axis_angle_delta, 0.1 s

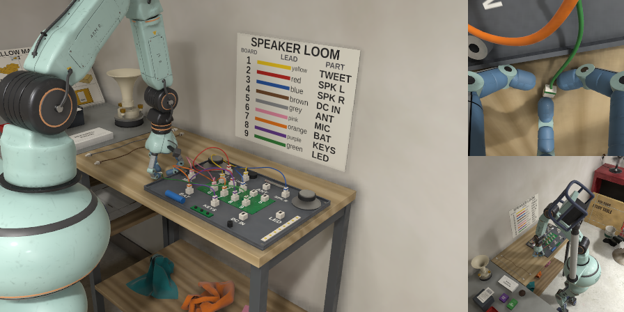R 378 98 2, 2 8 -100, -76 65 4, 25, tips 0 -20 133, 18 10 133, -18 10 132. Base. Camera -412 -900 603, 69 61 -39, 67 -74 2

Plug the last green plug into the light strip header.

position: -0.1 0.0 -0.2; rotation: -0.80 0.55 -0.26 0.1; gripper: 2.5; index: -0.1 0.0 0.0; middle: 0.0 0.1 0.1
base: 0.0 0.0 0.0
